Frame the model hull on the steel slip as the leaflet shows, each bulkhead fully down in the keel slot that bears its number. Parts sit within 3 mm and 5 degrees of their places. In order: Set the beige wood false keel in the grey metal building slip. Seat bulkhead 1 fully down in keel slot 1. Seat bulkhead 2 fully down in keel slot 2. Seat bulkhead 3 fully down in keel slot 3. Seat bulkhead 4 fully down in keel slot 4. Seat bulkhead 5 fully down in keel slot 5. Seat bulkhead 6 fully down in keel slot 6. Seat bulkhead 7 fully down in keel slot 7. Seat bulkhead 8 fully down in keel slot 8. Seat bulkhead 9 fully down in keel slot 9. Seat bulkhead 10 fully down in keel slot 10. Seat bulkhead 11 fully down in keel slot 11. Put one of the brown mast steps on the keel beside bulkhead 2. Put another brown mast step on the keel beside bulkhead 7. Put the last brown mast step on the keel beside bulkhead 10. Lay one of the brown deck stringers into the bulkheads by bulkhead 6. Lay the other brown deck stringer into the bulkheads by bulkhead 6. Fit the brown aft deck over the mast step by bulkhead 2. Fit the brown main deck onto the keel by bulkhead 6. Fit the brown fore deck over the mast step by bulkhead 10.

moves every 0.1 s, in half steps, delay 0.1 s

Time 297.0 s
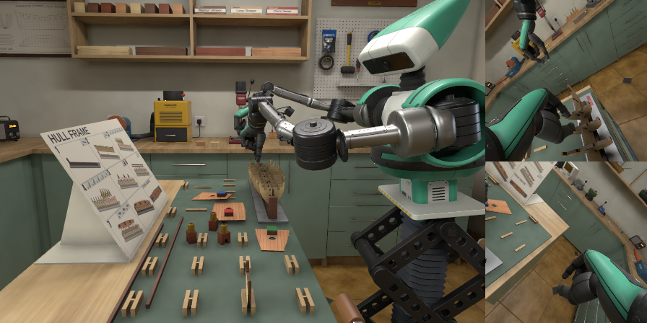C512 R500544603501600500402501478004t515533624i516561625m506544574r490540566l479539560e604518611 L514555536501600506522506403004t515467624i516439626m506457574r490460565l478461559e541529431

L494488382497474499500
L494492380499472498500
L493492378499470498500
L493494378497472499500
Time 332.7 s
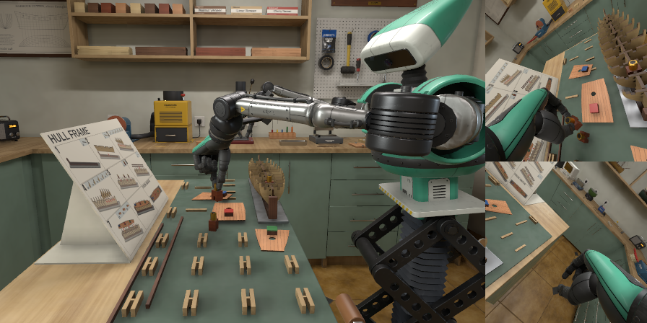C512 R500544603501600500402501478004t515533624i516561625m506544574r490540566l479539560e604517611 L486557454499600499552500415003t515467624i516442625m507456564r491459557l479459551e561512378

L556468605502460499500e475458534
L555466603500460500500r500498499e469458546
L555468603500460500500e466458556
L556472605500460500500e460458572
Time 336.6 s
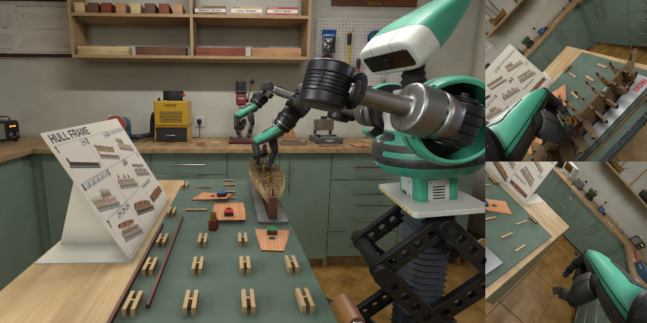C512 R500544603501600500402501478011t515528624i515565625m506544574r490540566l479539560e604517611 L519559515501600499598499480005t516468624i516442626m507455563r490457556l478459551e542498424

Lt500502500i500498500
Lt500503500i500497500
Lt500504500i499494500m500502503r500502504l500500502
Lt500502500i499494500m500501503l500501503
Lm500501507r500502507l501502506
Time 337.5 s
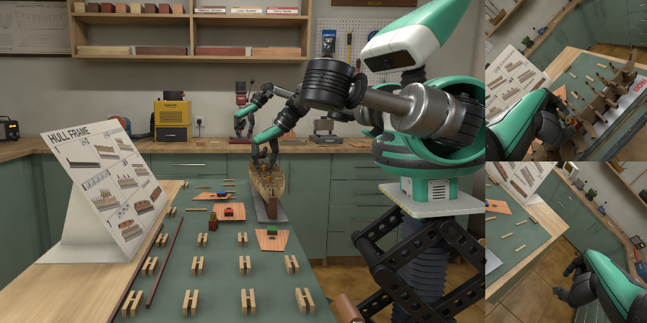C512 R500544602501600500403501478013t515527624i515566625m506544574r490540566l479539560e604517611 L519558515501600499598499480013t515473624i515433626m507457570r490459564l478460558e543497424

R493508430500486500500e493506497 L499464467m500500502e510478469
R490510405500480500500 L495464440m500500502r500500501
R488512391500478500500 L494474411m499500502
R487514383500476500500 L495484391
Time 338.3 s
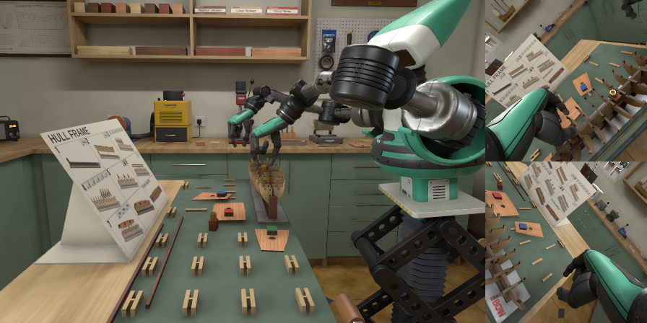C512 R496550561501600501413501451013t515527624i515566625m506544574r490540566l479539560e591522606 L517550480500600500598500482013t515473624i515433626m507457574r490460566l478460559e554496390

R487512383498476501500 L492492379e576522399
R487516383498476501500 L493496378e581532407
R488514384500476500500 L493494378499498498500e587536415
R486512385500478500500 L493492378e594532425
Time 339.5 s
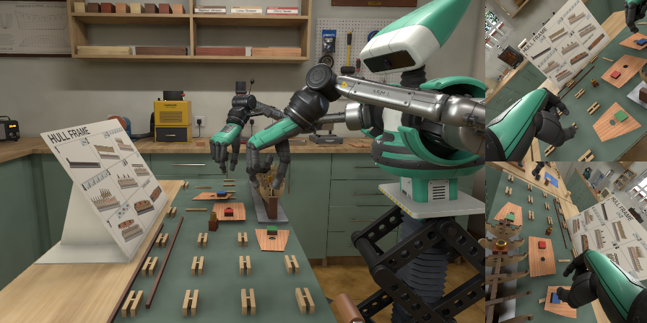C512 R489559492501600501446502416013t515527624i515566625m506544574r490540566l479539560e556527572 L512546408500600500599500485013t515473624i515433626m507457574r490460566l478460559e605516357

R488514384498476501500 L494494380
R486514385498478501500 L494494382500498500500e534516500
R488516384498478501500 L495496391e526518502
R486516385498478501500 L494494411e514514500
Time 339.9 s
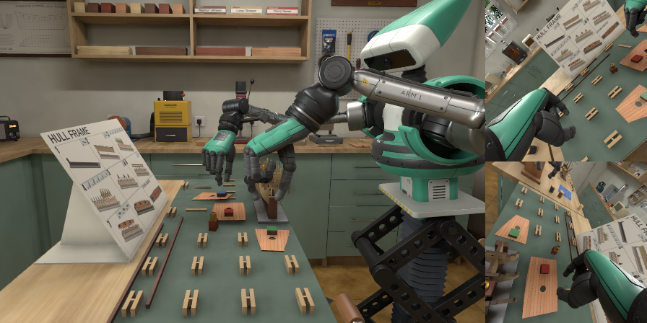C512 R486562469502600501460501408013t515527624i515566625m506544574r490540566l479539560e550526552 L511545385501600501599499486013t515473624i515433626m507457574r490460566l478460559e613519356

R486514385499476503500e488480374 L497494439
R487518397501478502500e499470376 L499498467
R490518415499484503500e507468388
R492520442498490501500e513478413
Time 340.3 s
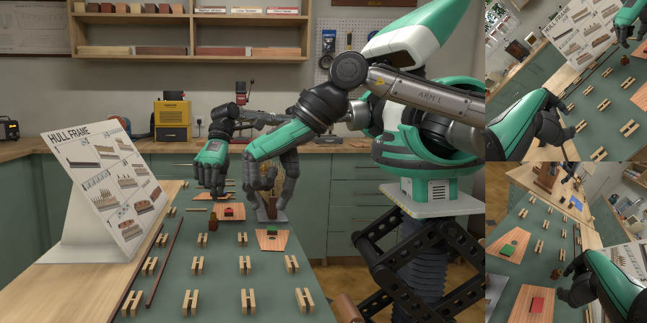C512 R484565448501600501474502403013t515527624i515566625m506544574r490540566l479539560e549521527 L511544376501600501599499486013t515473624i515433626m507457574r490460566l478460559e614520356

R494516470498494501500e511488449
R496512491e505496479 L501500502
hold
hold
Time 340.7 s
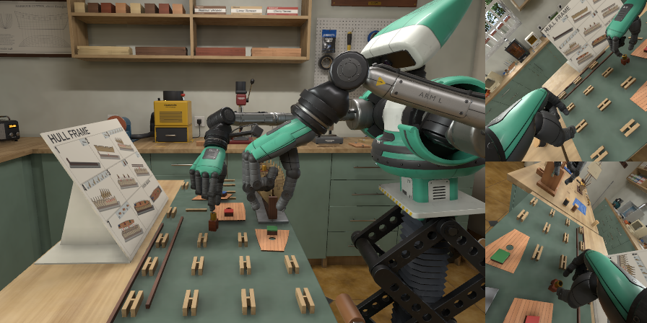C512 R484568444501600501477501403013t515527624i515566625m506544574r490540566l479539560e551520520 L511544376501600500599499486013t515473624i515433626m507457574r490460566l478460559e614520356

hold
hold
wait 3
R498498501
hold
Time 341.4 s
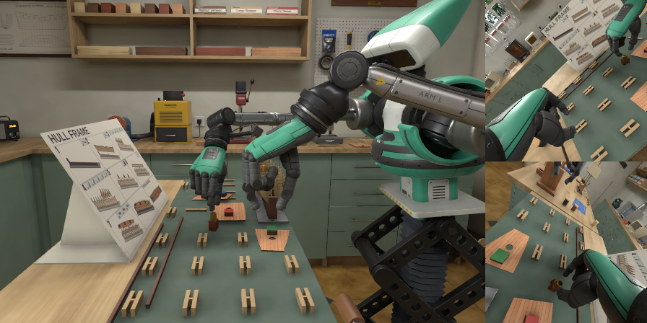C512 R483568444501600501477501403013t515527624i515566625m506544574r490540566l479539560e551520520 L511544376501600500599499486013t515473624i515433626m507457574r490460566l478460559e614520356

hold
hold
R499502498
R499506498
R498512497
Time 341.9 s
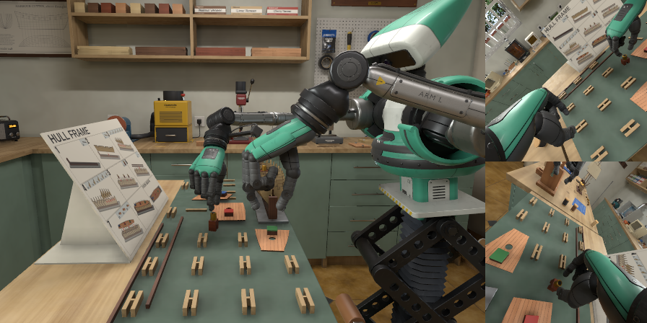C512 R483568444501600501477501403013t515527624i515566625m506544574r490540566l479539560e551520520 L511544376501600500599499486013t515473624i515433626m507457574r490460566l478460559e614520356

R497516499499500503500
R497520499
R497522502
R500520500
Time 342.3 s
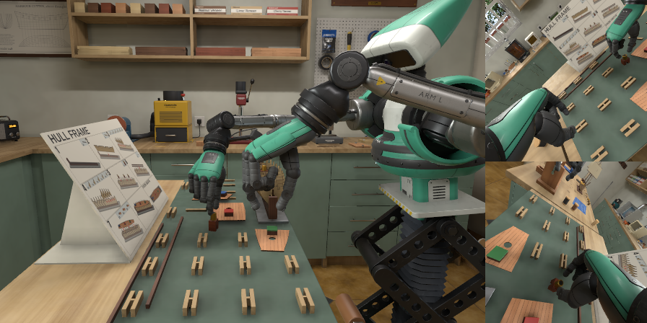C512 R483571443500600500477500403013t515527624i515566625m506544574r490540566l479539560e551521519 L511544376501600500599499486013t515473624i515433626m507457574r490460566l478460559e614520356

R500512500
R500506500
hold
hold
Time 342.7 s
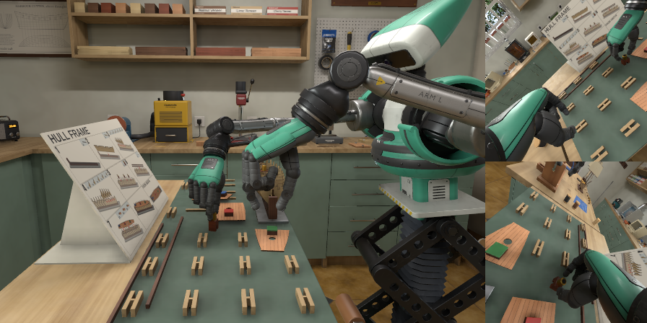C512 R482574443500600500477500403013t515527624i515566625m506544574r490540566l479539560e552523518 L511544376501600500599499486013t515473624i515433626m507457574r490460566l478460559e614520356

hold
Rt500505500i500495500
hold
Rt500505500i501494500
Rt500504500i501494500
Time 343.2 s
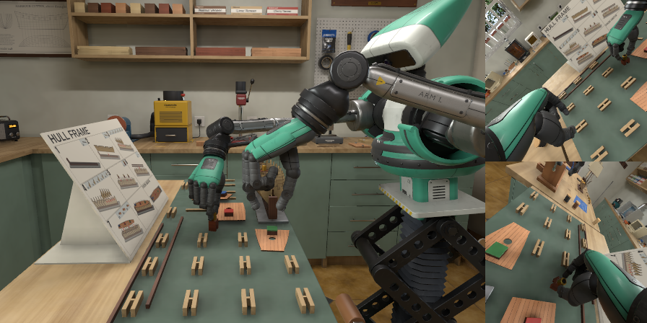C512 R482574443500600500477500403006t515531624i515562626m506544574r490540566l479539560e552523518 L511544376501600500599499486013t515473624i515433626m507457574r490460566l478460559e614520356

Rt500504500i501494500
Rt500501499i500497499
Rt501506498i501494497m500500499r500500499l500501499
Rt501511497i501490496m500500497r500500497l501500497
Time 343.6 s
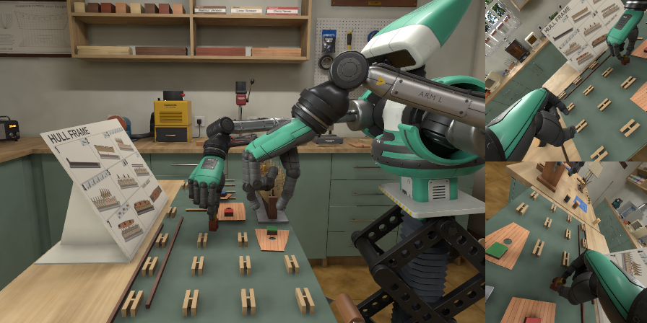C512 R482574443500600500477500403004t515532624i516558625m506544574r490540566l479539559e552523518 L511544376501600500599499486013t515473624i515433626m507457574r490460566l478460559e614520356

R501496502t501512497l501500497
R501490502i502490497m500500497r500500497l501501497
R504476509500504500500m500500497r500500497l501500497
R509464523500510500500m500500497r500500497l500500498
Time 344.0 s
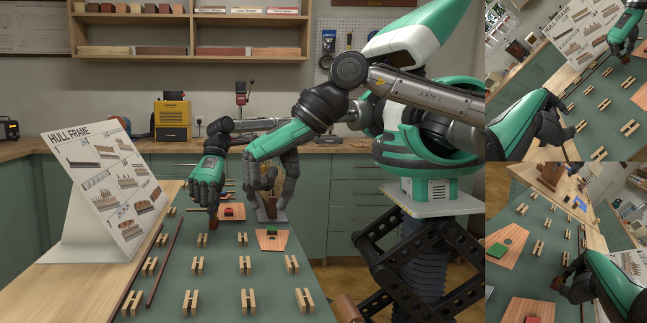C512 R482573444500600500476500403002t515534624i516558625m506544571r490540562l479540556e551522519 L511544376501600500599499486013t515473624i515433626m507457574r490460566l478460559e614520356

R515454550500518500500m500500497r500500497l500500498
R524452573500526500500
R531452590499532498500m500500497r500501498l500501498e498466640
R537454596499536498500
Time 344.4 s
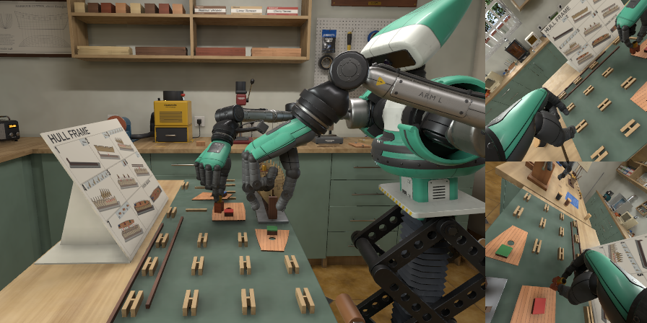C512 R487563457499600500460500408003t515534624i516558625m506544567r491540559l479540553e548518544 L511544376501600500599499486013t515473624i515433626m507457574r490460566l478460559e614520356

R538456600499538498500m500500497r500501498l500501498
R538456600501538497500
R536456601501538497500
R536456601502540499500m500501498r499501499l500501499e543464594
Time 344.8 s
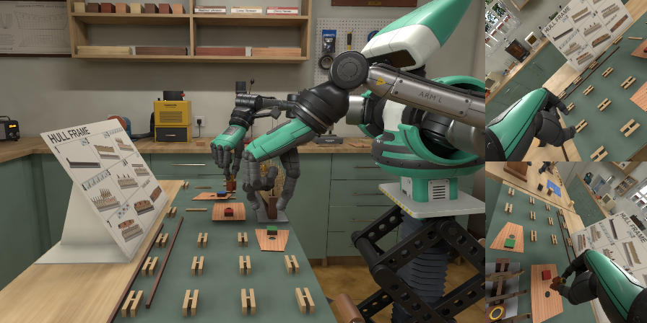C512 R494555476500600500438500422003t515534624i516558625m506544564r491541557l478541551e554511567 L511544376501600500599499486013t515473624i515433626m507457574r490460566l478460559e614520356

R536458601502540499500e548466586
R535462600501538497500e552470578
R535468600501538497500r500502500e556478573
R535478603502538499500e558488569
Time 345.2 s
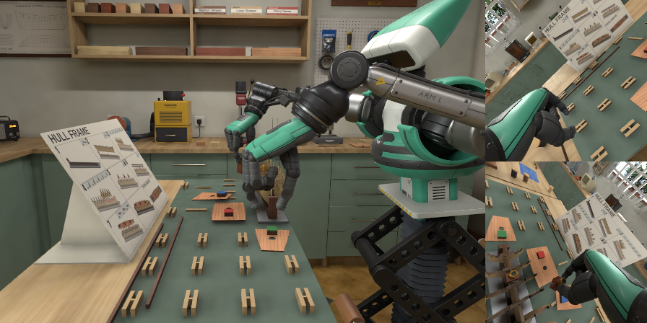C512 R500548494500600500421500438003t515534624i516558625m506545562r490542556l478542551e561506581 L511544376501600500599499486013t515473624i515433626m507457574r490460566l478460559e614520356

R535490603502540499500e560498565
R535498603501540497500e565500562
R535496603501540497500
R536502604502538499500
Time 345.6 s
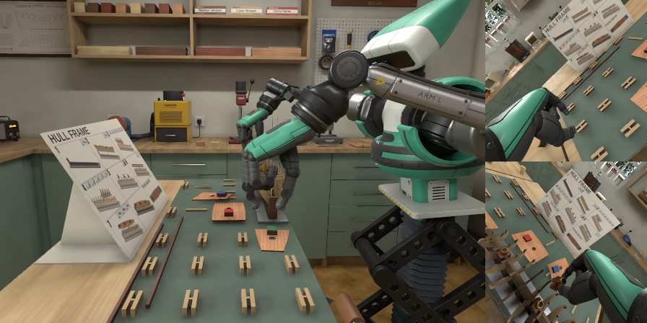C512 R507546514500600500408500462003t515534624i516558625m506545562r490543556l478542551e573505594 L510544376501600500599499486013t515473624i515433626m507457574r490460566l478460559e614520356

R535504600502538499500
R533506596502538499500
R525510582501532497500
R519516562501524497500
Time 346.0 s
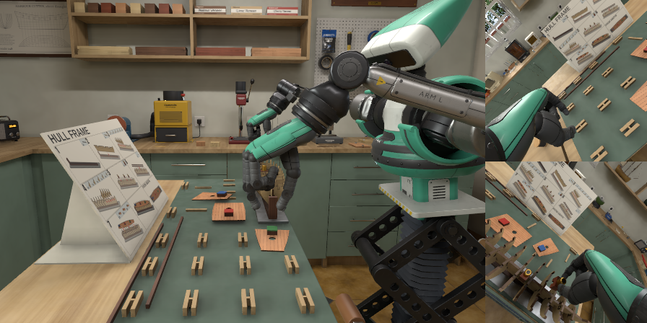C512 R514547534500600500401500487003t515534624i516558625m506545562r490543556l478542551e588507605 L511544376501600500599499486013t515473624i515433626m507457574r490460566l478460559e614520356

R512516538502514499500
R505514518
R502508506502502499500
Rt502511496
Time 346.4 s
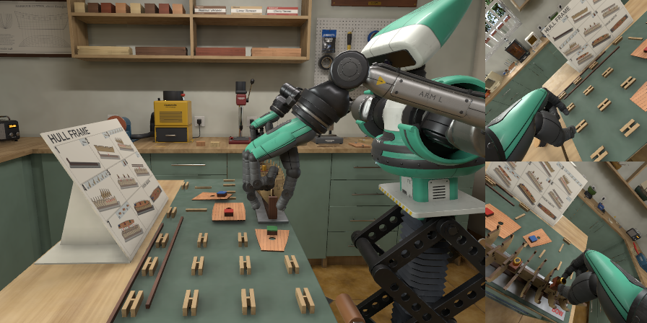C512 R516550540501600500400501495003t515534624i516558625m506545562r490543556l478542551e594509608 L511544376501600500599499486013t515473624i515433626m507457574r490460566l478460559e614520356

hold
hold
hold
hold
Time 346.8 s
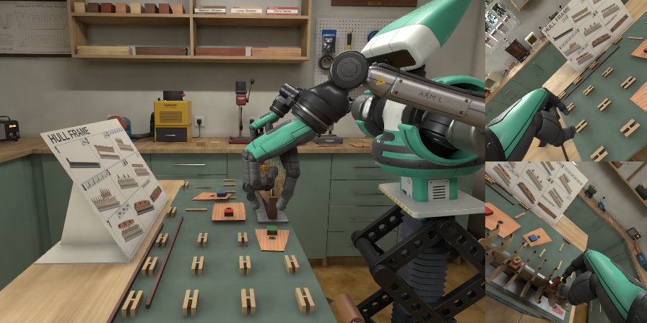C512 R516550541501600500400501496003t516534624i516559625m506545562r490543556l478542551e594510608 L511544376501600500599499486013t515473624i515433626m507457574r490460566l478460559e614520356

R501502502501502502500
R502504503499504503500
R503510505499504503500
R503514505499504503500
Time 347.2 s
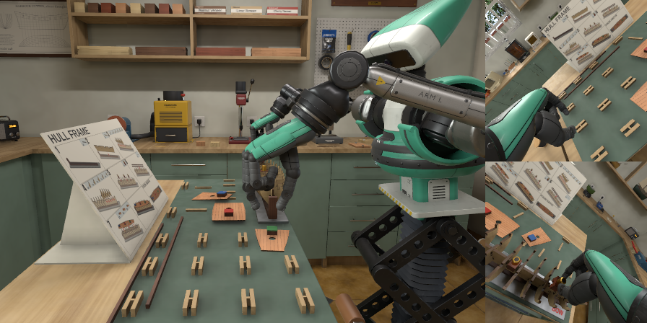C512 R516551541500600500400500497003t516534624i516559625m506545562r490543556l478542551e595510608 L511544376501600500599499486013t515473624i515433626m507457574r490460566l478460559e614520356

R502520503
R501522502
R500520500
R500518500
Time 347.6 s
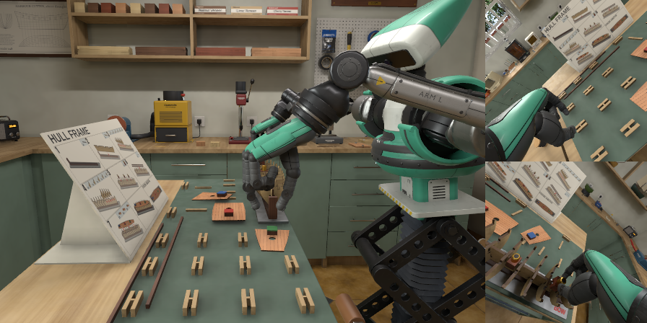C512 R516555542499600500400499499003t516534624i516559625m506545562r490543556l478542551e596511608 L511544376501600500599499486013t515473624i515433626m507457574r490460566l478460559e614520356

R500516500e499494498
R500516500e499496498
R500512500
R500510500
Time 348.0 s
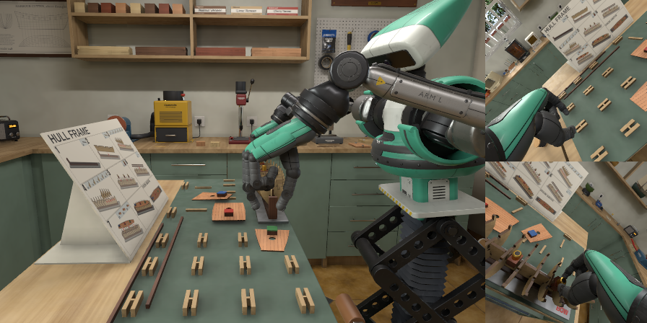C512 R516558541499600500400499499003t516534624i516559625m506545562r490543556l478542551e596511609 L511544376501600500599499486013t515473624i515433626m507457574r490460566l478460559e614520356

hold
hold
hold
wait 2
Rt501505499i501494498
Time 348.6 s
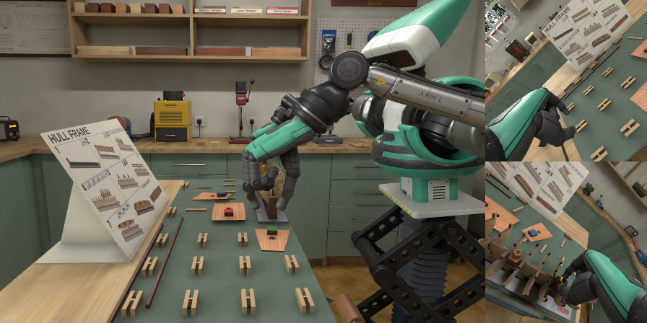C512 R516559541499600500400499499003t516534624i516559625m506545562r490543556l478542551e596511609 L511544376501600500599499486013t515473624i515433626m507457574r490460566l478460559e614520356

Rt499500500i500499500
Rt500499500i500501500
Rt500499500i500502500
Rt501498500i500502500
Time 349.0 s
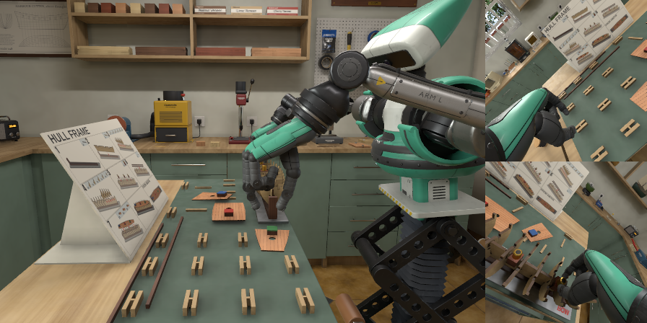C512 R516559541499600500400499499005t516532624i516560626m506545562r490543556l478542551e596511609 L511544376501600500599499486013t515473624i515433626m507457574r490460566l478460559e614520356

Rt500497500i499503500
Rt500496500i499505500m500499504r500498503l500499503
Rt499497500r500499503
Rm500499507r500498506l501498506
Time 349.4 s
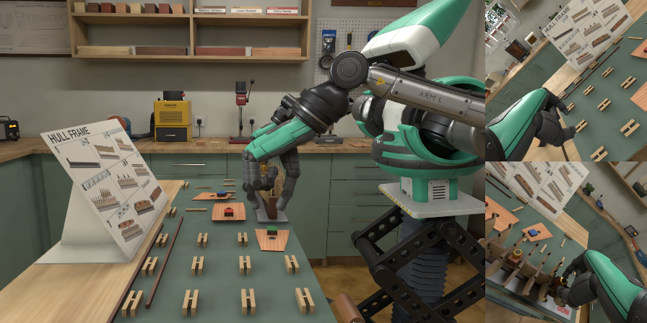C512 R516559541499600500400499499011t516528624i516565626m506544565r490542559l478541553e596511609 L511544376501600500599499486013t515473624i515433626m507457574r490460566l478460559e614520356

Rm500500504r500499504l500499504
R500494500m500500502r500500504l500500503
R500484500m500500502r500500502l500500502
R500466500m500500502r500500502
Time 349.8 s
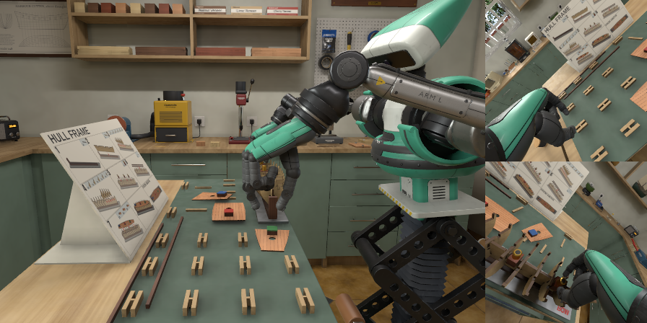C512 R516558541499600500400499499012t515528624i516566626m506544569r490541563l478540557e596511609 L511544376501600500599499486013t515473624i515433626m507457574r490460566l478460559e614520356

R502450499m500500502
R502446499m500500502r500500502l501500501
R500456500m500500502r500499501
R500472500m500500502r500499501
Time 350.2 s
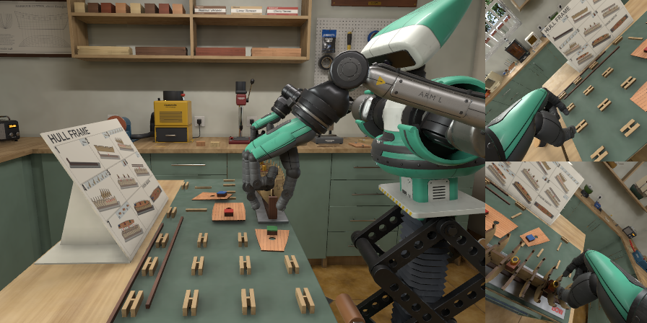C512 R516549541499600500400499499012t515528624i516566626m506544572r490541565l479540559e596509608 L511544376501600500599499486013t515473624i515433626m507457574r490460566l478460559e614520356

Rm500500502
hold
hold
B500501501
B500508507
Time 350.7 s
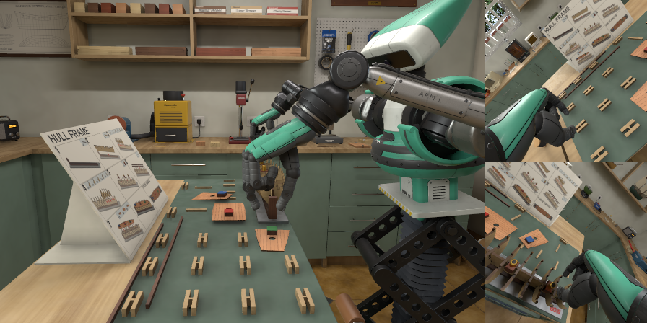C512 R516547541499600500400499499012t515528624i516566626m507543574r490540566l479540559e595508608 L511544376501600500599499486013t515473624i515433626m507457574r490460566l478460559e614520356

B498519519
B496532531
B495541540
B495544542
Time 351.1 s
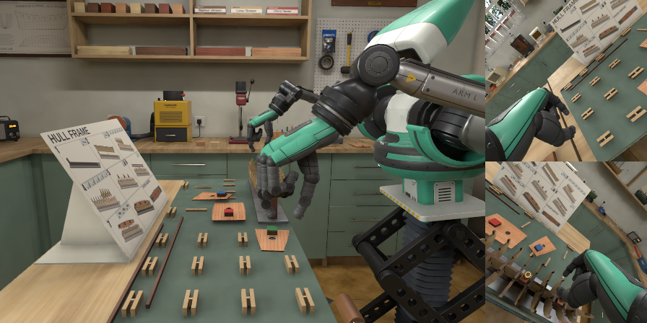C512 R513547522499600500400499491012t515528624i516566626m507543574r490540566l479540559e587509594 L519544357501600500600499494013t515473624i515433626m507457574r490460566l478460559e624520345

B495541540
B496532532
B498519520
hold
